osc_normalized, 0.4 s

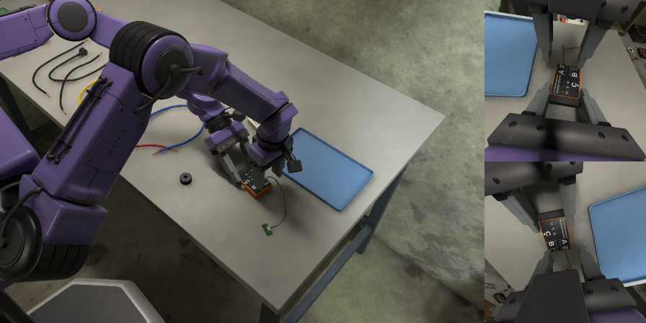R 550 -221 854, 0 0 -100, 100 -3 0, 51. L 539 -158 824, -2 -77 -64, -100 3 0, 54. Camera 65 -636 1666, 44 46 -77, 74 -67 2

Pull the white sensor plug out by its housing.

[0.001, -0.002, -0.076, 0.000, 0.000, 0.000, -0.09, 0.000, 0.000, 0.000, 0.000, 0.000, 0.000, 0.06]
